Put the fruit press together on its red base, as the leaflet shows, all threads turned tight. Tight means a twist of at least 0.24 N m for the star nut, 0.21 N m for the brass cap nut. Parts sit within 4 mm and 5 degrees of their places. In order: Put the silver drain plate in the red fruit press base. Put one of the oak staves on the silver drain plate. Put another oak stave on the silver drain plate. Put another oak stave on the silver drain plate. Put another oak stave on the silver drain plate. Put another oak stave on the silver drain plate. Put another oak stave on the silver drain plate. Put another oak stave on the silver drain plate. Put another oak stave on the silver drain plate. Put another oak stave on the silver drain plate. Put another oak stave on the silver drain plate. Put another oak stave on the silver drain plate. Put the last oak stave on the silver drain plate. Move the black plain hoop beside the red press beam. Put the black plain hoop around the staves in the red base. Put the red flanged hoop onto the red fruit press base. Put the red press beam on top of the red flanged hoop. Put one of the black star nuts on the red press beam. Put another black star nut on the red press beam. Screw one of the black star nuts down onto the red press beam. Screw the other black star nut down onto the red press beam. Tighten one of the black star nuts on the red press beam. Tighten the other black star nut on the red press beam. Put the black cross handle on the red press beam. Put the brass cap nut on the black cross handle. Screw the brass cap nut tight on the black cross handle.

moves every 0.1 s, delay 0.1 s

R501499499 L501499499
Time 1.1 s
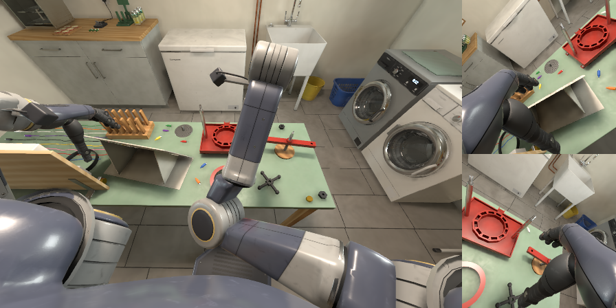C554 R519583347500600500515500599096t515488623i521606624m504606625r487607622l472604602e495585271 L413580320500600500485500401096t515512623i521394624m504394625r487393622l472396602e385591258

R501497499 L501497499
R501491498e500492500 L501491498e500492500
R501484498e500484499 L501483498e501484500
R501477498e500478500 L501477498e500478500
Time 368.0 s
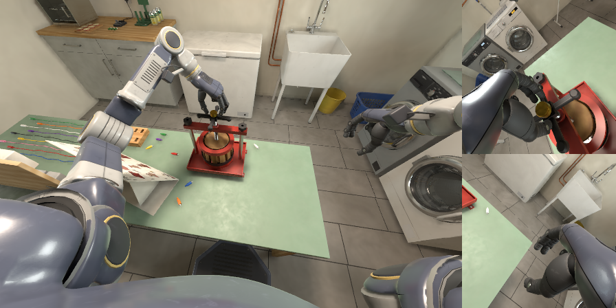C554 R590584323500600499497501600051t515514625i523580626m507580626r490540566l478539560e625583248 L484595369500600499402500519038t515480624i523427625m506426626r490460566l478460558e421574319

L499500499500481500500l501501501e486505492
L499500498500472500500
L499499498500465500500
L499499498500463500500
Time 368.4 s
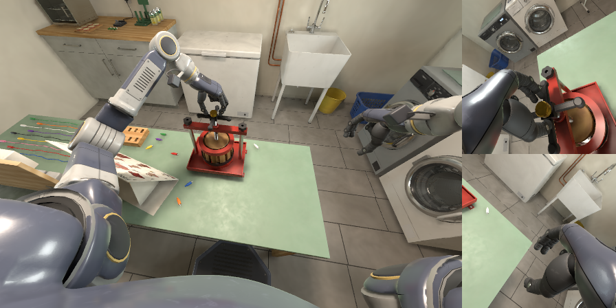C554 R590584323500600499497501600051t515514625i523580626m507580626r490540566l478539560e625583248 L484595369500600499401500485038t515480624i523427625m506426626r490460566l479461560e415576316

L499500498500462500500e484501489
L500499499500462500500
L500499499500465500500
L499499499500472500500
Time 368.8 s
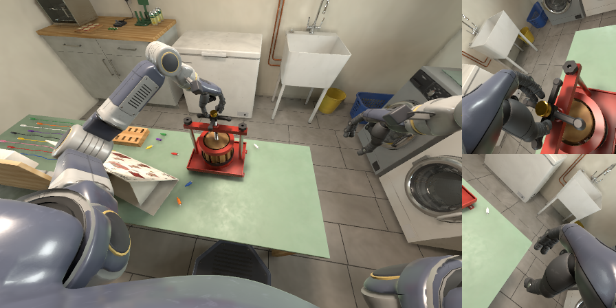C554 R590584323500600499497501600051t515514625i523580626m507580626r490540566l478539560e625583249 L484595369500600499425499434038t515480624i523427625m506426626r490460566l479461560e408577311

L499499499500480500500t500496500i500504500m500505500
L500500499500489500500t500495500i500505500
Li500505500m500506500
Lt500496500i500505500m500506500
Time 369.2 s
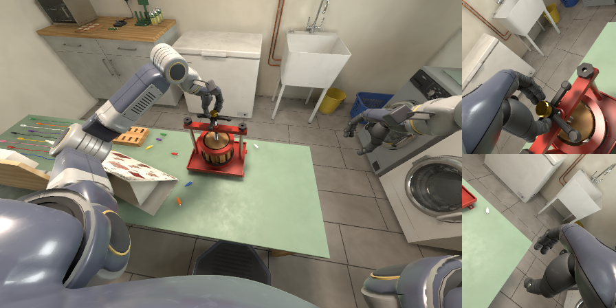C554 R590584323500600499497501600051t515514625i523580626m507580626r490540566l478539560e625583249 L484595369500600500444500417030t515476624i523431625m506431626r490460566l479461560e408576311

Lt500496500i500505500m500506500
Lt500496500i500505500m500506500
Lt500501500i500501500m500506500
Lt501488497i499506498m500506497r500500499l500500499
Lt503475492i498512496m500511494r500500497l500500497
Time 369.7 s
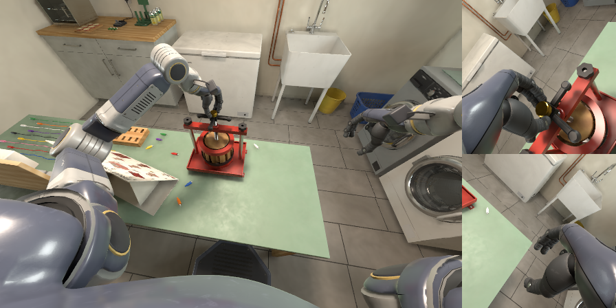C554 R590584323500600499497501600051t515514625i523580626m507580626r490540566l478539560e625583248 L484595369500600499443500418022t515474625i524435626m506437626r490460566l479461560e408576311

Lt504465485i498517493m499515491
Lt505467486i498516494r500500497l501500497
Lt505467486i497518494m499517492r500500497
Lr500500497l501499498
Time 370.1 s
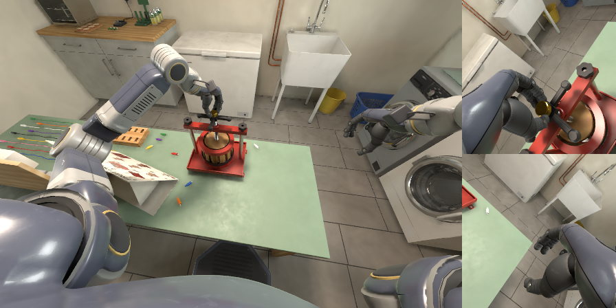C554 R590584323500600499497501600051t515514625i523580626m507580626r490540566l478539560e625583248 L484595369500600499443499418018t514470624i524437625m505438625r490460562l479461556e408576311

Lr500500497l500499498
hold
Lr500499497l500500498
L499499499500501500500
L499498499500507500500
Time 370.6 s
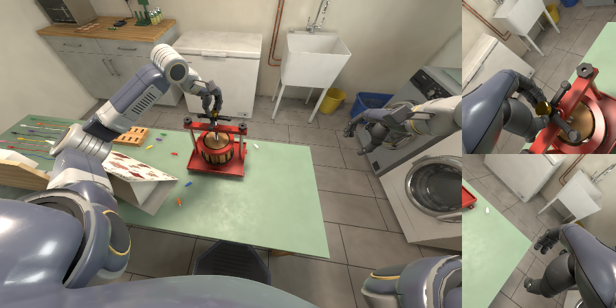C554 R590584323500600499497501600051t515514625i523580626m507580626r490540566l478539560e625583248 L484595369500600499443500418018t514470624i523437625m505438625r490460559l479460553e408576311

L499498499500514500500t506467486r500499499l500499499
L499499499501517499500e499500499
L500499498501518499500m500515493r499499499l500499499
L500498498500518500500
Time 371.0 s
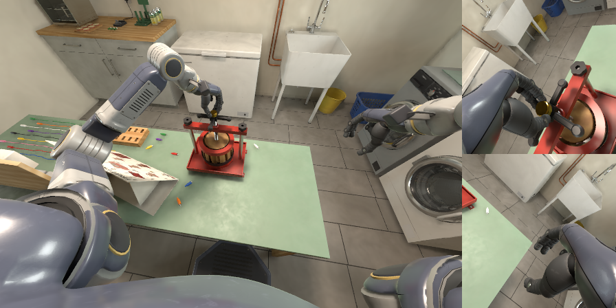C554 R590584323500600499497501600051t515514625i523580626m507580626r490540566l478539560e625583248 L484595369501600500430500429017t517470624i523436625m505440625r490459557l479459552e407577310

L501498498500518500500t500468486i498520493m500513494r500499499l500499499
L501498497500518500500
L501498497500518500500t496468486i499520492r500499499
L501498497500518500500
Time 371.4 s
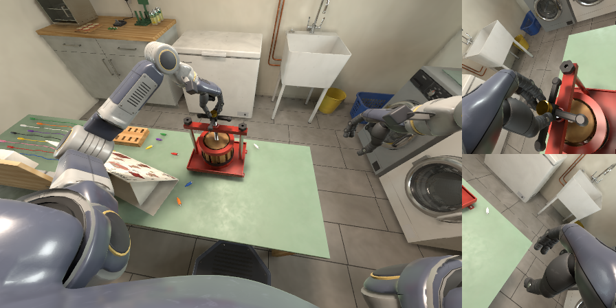C554 R590584323500600499497501600051t515514625i523580626m507580626r490540566l478539560e625583248 L484595370501600500413501450016t521469624i522435626m504442624r490458556l478458551e409578311

L501498497500518500500t493469486i499522492m501510495
L501498497500519500500
L501498497500519500500t491469486i496520492
L502498497500519500500e510491509
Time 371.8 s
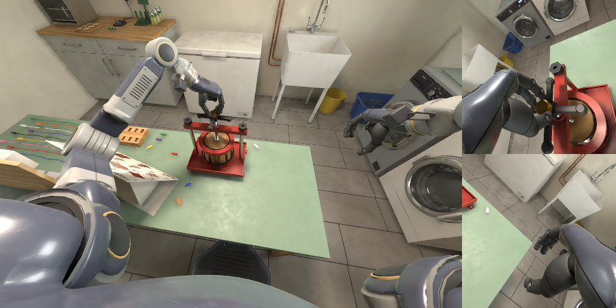C554 R590584323500600499497501600051t515514625i523580626m507580626r490540566l478539560e625583248 L484596370501600500403501474014t522468623i526435626m504442624r490457556l478458551e412578313

L502497496500518501500
L502497496500511501500t489470486i496522492
hold
L501497495500502500500
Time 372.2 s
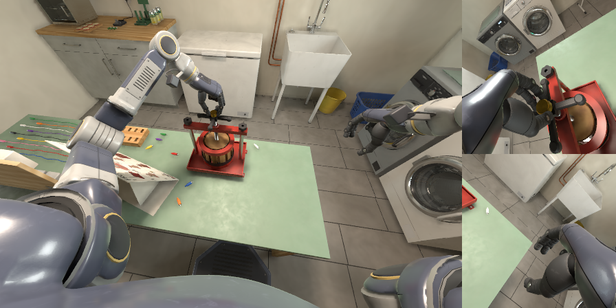C554 R590584323500600499497501600051t515514625i523580626m507580626r490540566l478539560e625583248 L484595370500600500400500496014t523468623i525434626m504443624r490457556l478458551e415575315

Lt487470486
Lt495477491i497517494m501506496
Lt496492498i499506499m501502499
Lt500501500i500499500m500499500
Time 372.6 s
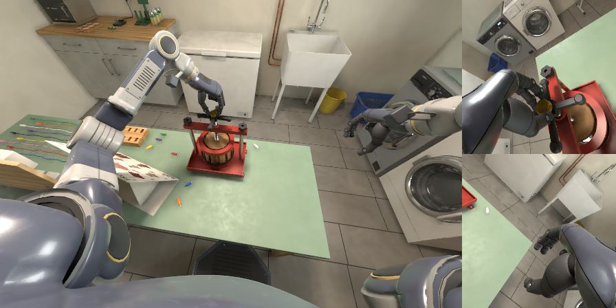C554 R590584323500600499497501600051t515514625i523580626m507580626r490540566l478539560e625583248 L484595370500600500400500496015t522468623i525434626m504443624r490457556l478458551e415575315

Lt499502500i500498500m500498500
L501498495t499503500i500497500m500496500
Lt499503500i500496500m500495500
Lt495510500i499493499m501485500r500500503l500502504
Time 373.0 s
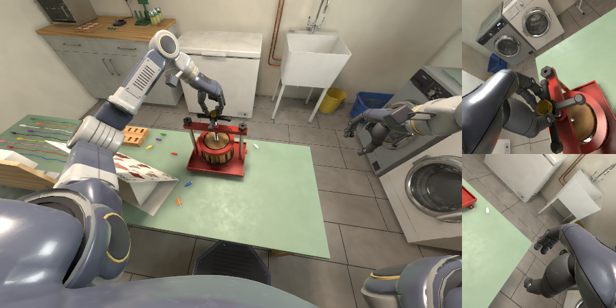C554 R590584323500600499497501600051t515514625i523580626m507580626r490540566l478539560e625583248 L484595370500600500400500497020t523471624i525432626m504441625r490457556l478458551e415575316

Lt494508500i499496499m501485500r500501504l500501503
Lt494505500m502490500r500502507l501502506
Li499500500m502498500r500501504l501500503
Lm501502500r500500504l500500503
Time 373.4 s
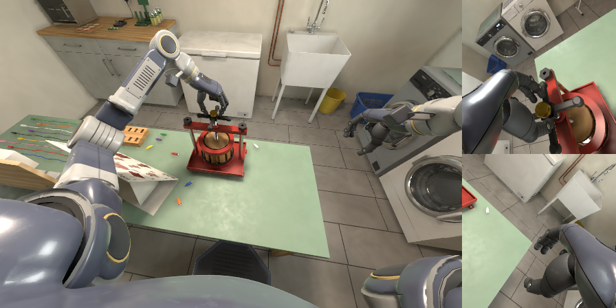C554 R590584323500600500497500600051t515514625i523580626m507580626r490540566l478539560e625583249 L484595369500600500400500498039t517479624i524426625m505425625r490459560l478460555e415575317

Lr500500502l500500502
Lr500500502
Lt499500500r500500502
L500499499500498500500l500500501
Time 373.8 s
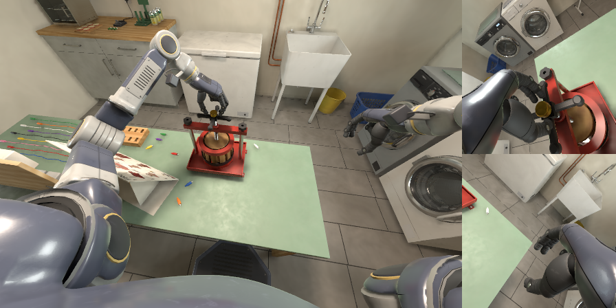C554 R590584323500600499497501600051t515514625i523580626m507580626r490540566l478539560e625583248 L484595369500600500400500498038t516480624i524426625m506427625r490459564l478460558e415575316

L500500499500491500500r500501501
L499500499500481500500
L498499499500472500500l501501501
L498499498500466500500
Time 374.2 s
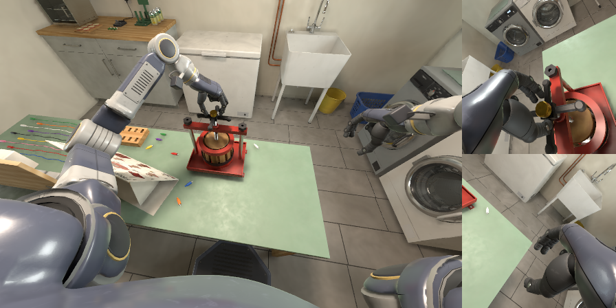C554 R590584323500600499497501600051t515514625i523580626m507580626r490540566l478539560e625583248 L484595369500600500403500477038t515480624i524426625m506427625r490460566l478460559e413576315

L499500498500463500500e486500490
L500499499500465500500
L500499499500472500500
L500500499500480499500t500497500i500504500m500503500
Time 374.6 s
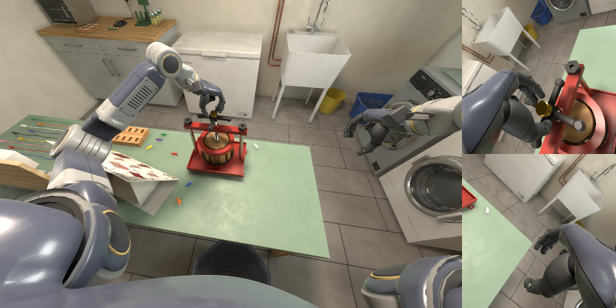C554 R590584323500600499497501600051t515514625i523580626m507580626r490540566l478539560e625583249 L484595370500600500427500432038t515480624i524426625m506427625r490460566l479461560e408577311

L499500499500490500500t500496500i500505500m500504500
L499499499500497500500i500505500
Lt500497500i500505500m500504500
Li500505500m500504500
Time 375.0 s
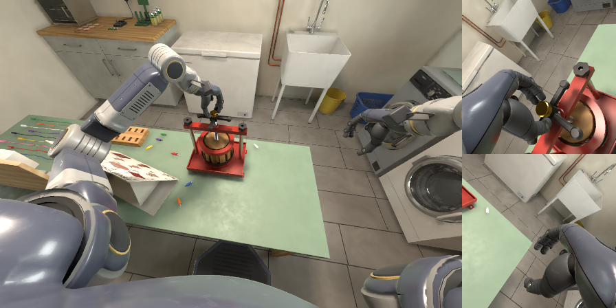C554 R590585323500600499497501600051t515514625i523580626m507580626r490540566l478539560e625583248 L484595370501600500437500423030t515476624i524432625m506431625r490460566l479461560e407576311

Lt500497500i500505500m500504500
Li500505500m500504501
Lt500497501i500499500m500504501
L499500498t500502500m500505500
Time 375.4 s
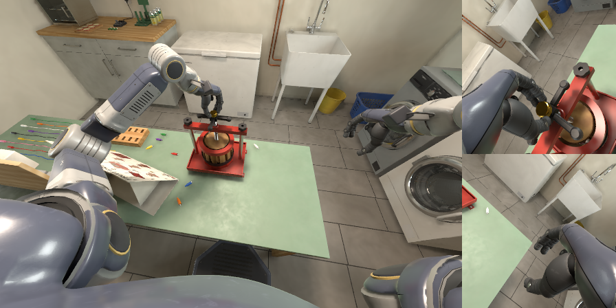C554 R590585323500600499497501600051t515514625i523580626m507580626r490540566l478539560e625583248 L484595370501600500436500423023t515474624i524436626m506436625r490460566l479461560e407576311

Lm500503499
Lt501487497i499509498m500507497r500500499l500500499
Lt502475493i498515496m500512495r500500497l500500497
Lt503466487i497519494m499517492l501500497
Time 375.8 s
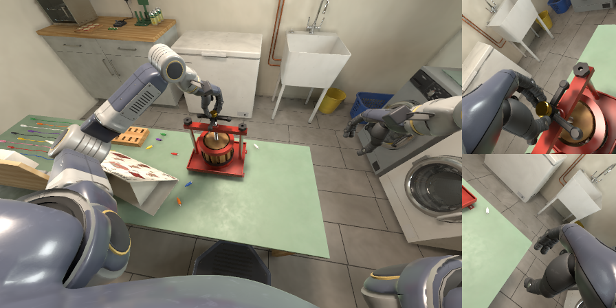C554 R590585323500600499497501600051t515514625i523580626m507580626r490540566l478539560e625583248 L484595369501600500436500423020t515472624i524436625m506437625r490460565l479461559e407576310

Lt503472490i498516495m499514493r500500497
Lt504473490m499514493r500500497l501499497
Lt505470488i498517494m500516493
Lt505468486i497518493m500516492r500500497l500500498
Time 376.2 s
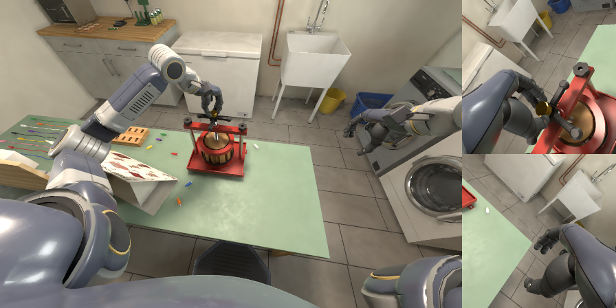C554 R590585323500600499497501600051t515514625i523580626m507580626r490540566l478539560e625583248 L484595369501600500436500423018t514471624i524437626m506438625r490460561l479461555e407577310

Lr500500497l500500498
Ll500500498
hold
L500499498500501500500t506469487r500499498l500499499
L500499498500507500500
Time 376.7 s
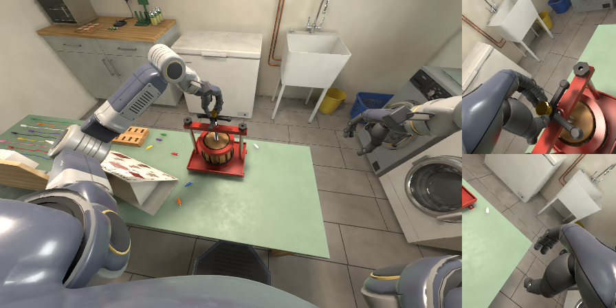C554 R590584323500600499497501600051t515514625i523580626m507580626r490540566l478539560e625583248 L484595369501600500436500423018t514470624i525437625m507438625r490460558l479460553e407577310

L500499498500514500500e500498501
L500499498500518500500r499499499l500499499
L500499498500519500500
L501499497500519500500
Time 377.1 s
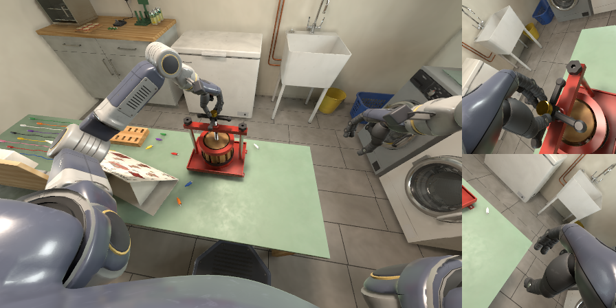C554 R590584323500600499497501600051t515514625i523580626m507580626r490540566l478539560e625583248 L484595370500600500422500437017t519470624i525436626m507440625r490459557l478459551e407576310

L501499497500518500500t500469486i496520492m499513493r500498499
L501498496500519500500
L501498496500519500500t496469487m499512494
L501498496500519500500
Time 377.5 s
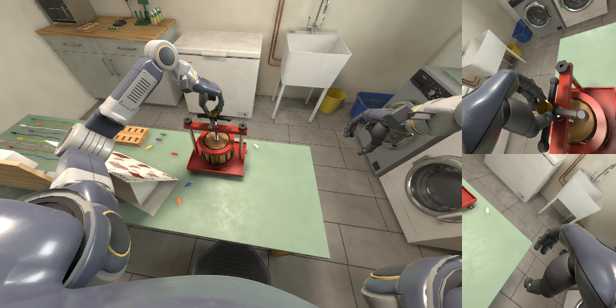C554 R590584323500600499497501600051t515514625i523580626m507580626r490540566l478539560e625583248 L484595370500600500408500460016t523469623i523435626m506441624r490457556l478459551e409577311

L501498496500519500500t493470488i498522492m500511495
L501498496500519500500e510493508
L501497496500520500500t491471487i498523491m501509495e511491509
L501497496500520500500e512492509
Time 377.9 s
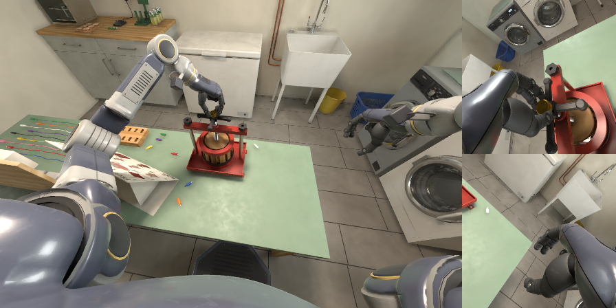C554 R590584323500600499497501600051t515514625i523580626m507580626r490540566l478539560e625583248 L484596370500600500401500485014t524468623i525435626m505443624r490457556l478459551e413576314

L502497495500518500500t489472487
L501497494500512500500
L501497494t487472487m500507496
hold
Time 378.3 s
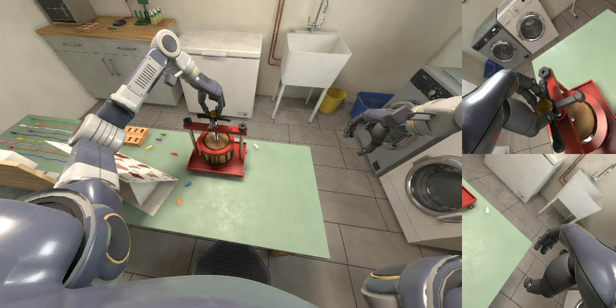C554 R590584323500600499497501600051t515514625i523580626m507580626r490540566l478539560e625583247 L484596370500600500400500504014t525468623i526435626m505444624r490457556l478459551e416574316

Lt486472487
Lt493478491i496517494m501506497
Lt496493498i498506499m501502499
Lt500501500i500499500m500499500
Lt500502500i500498500m500498500
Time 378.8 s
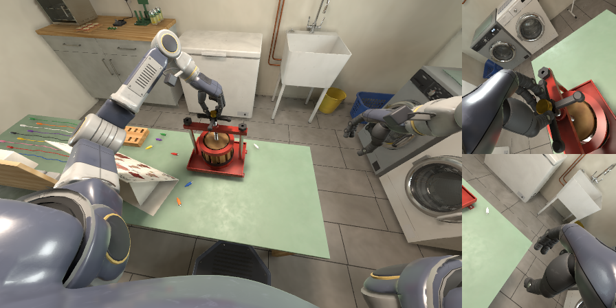C554 R590584323500600499497501600051t515514625i523580626m507580626r490540566l478539560e625583247 L484596370500600500400500504015t525469623i526434626m504443624r490457556l478459551e416574316

Lt499503500i501497500m500496500
Lt499504500i500496500m500495500
Lt495510501i499493500m501485501r500502504l500500503
Lt493508501i498496499m502483501r500501504l500501503
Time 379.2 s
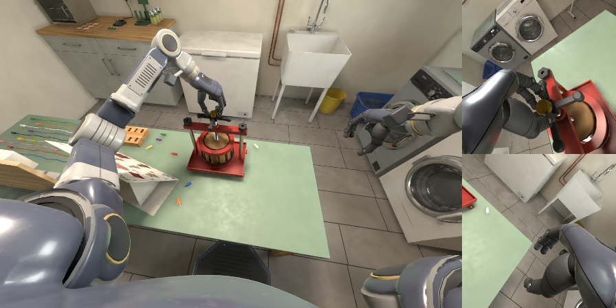C554 R590584323500600499497501600051t515514625i523580626m507580626r490540566l478539560e625583248 L484595369500600500400500505024t524473623i526429626m504438624r490457556l478459551e416574317

Lt493505501m503488501r500502507l501502506
Lm502497500
Lt497500500i499500500m500502500r500500504l500500503
Lr500500502l500500502
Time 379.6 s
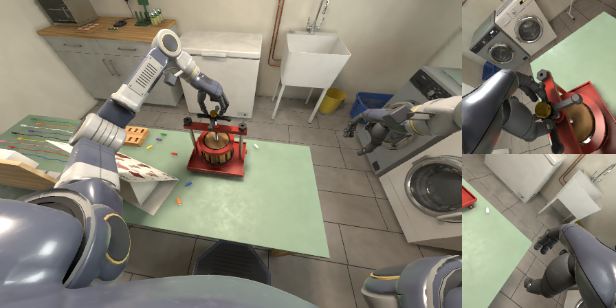C554 R590584323500600499497501600051t515514625i523580626m507580626r490540566l478539560e625583248 L484595369500600500400500506039t517480625i524426625m507425625r490460563l479461557e417574317

Lt499500500r500500502
hold
Lr500500501l500500501
hold
L499497499
